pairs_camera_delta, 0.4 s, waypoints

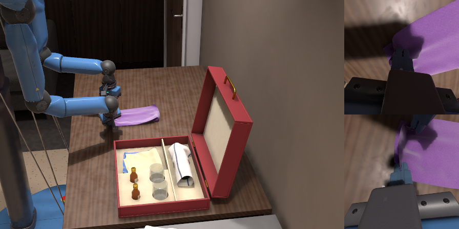R -301 34 2096, -14 35 93, 86 -42 29, 2. L -300 -29 2172, 2 85 52, 93 17 -32, 1. Base. Camera 1172, 1 -85 -53

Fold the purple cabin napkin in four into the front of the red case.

R: position x=+0 y=+0 z=+0 grip=-2 | L: position x=-13 y=+0 z=+2 rotation rx=+0.3 ry=-0.4 rz=+0.6 grip=-1 | base forward=+0 left=+0 turn_left=+0.0
